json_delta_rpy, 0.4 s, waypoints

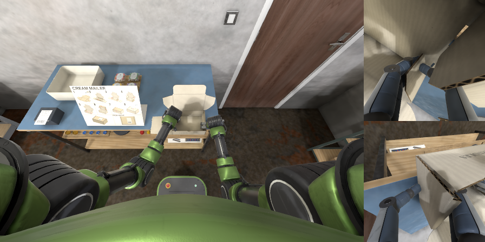R 516 -161 828, 34 39 -86, -10 92 38, 8, tips 0 -14 143, 12 11 145, -12 11 145. L 566 47 826, 43 -26 -86, -27 87 -40, 0, tips 0 -2 139, 12 -13 148, -12 -12 149. Base. Head 0 62. Camera 97 -1 1696, 47 0 -88, 0 -100 0

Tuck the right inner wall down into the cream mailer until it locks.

{"right": {"position": {"x": 0.6, "y": 0.8, "z": -0.5}, "rotation": {"roll": -4.7, "pitch": -0.2, "yaw": 0.2}, "grip": 0.00, "thumb": {"thumb_x": 0.0, "thumb_y": 17.0, "thumb_z": -6.0}, "index": {"index_x": 0.0, "index_y": -12.0, "index_z": -5.0}, "middle": {"middle_x": 0.0, "middle_y": -18.0, "middle_z": -9.0}}, "left": {"position": {"x": 0.2, "y": 1.7, "z": -0.9}, "rotation": {"roll": 0.4, "pitch": -0.3, "yaw": 0.4}, "thumb": {"thumb_x": 0.0, "thumb_y": -11.9, "thumb_z": -6.8}, "index": {"index_x": 0.0, "index_y": 21.8, "index_z": -9.3}, "middle": {"middle_x": 0.0, "middle_y": 24.1, "middle_z": -12.0}}, "base": {"forward": -0.3, "left": 0.1, "turn_left": 0.0}}
